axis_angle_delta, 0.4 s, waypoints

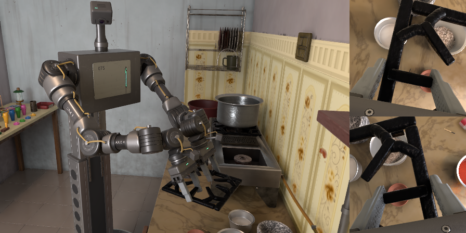R 729 -113 1049, 49 8 -87, 17 -99 0, 63. L 701 49 1050, 48 11 -87, 18 -98 -2, 63. Base. Camera 1271 -842 1611, -63 72 -30, 75 67 2

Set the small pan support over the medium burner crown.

right position: 1.7 0.0 2.7; rotation: 0.04 -0.08 -1.00 6.9; gripper: 5.4
left position: 3.7 0.1 2.9; rotation: -0.16 -0.07 -0.98 7.1; gripper: 5.4
